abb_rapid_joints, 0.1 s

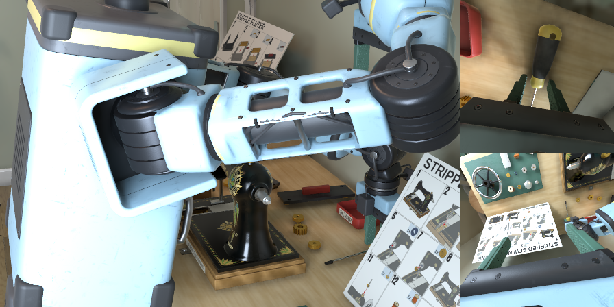R joints 114 42 -68 108 -70 115 -107, 383 -200 410, 0 0 -100, 0 100 0, 110. L joints 84 0 -93 56 -103 78 61, 519 -12 25, 0 1 -100, 5 -100 -1, 41. Torso joints 503. Base. Camera -176 -1095 696, 31 88 -35, 94 -33 0
T_ROB_R: MoveAbsJ [114.3,41.7,-68.0,108.0,-69.5,115.1,-107.2], vmax, fine, tool0;
T_ROB_R: g_MoveTo 110.0;
T_ROB_L: MoveAbsJ [83.9,0.3,-93.3,56.3,-103.1,78.2,61.1], vmax, fine, tool0;
T_ROB_L: g_MoveTo 40.6;
Set_torso [503.0];
Set_base [0.0,0.0,0.0];

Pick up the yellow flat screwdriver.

T_ROB_L: MoveAbsJ [82.9,-0.2,-93.5,54.7,-103.2,77.1,60.1], vmax, fine, tool0;
Set_base [-0.1,0.1,0.0];
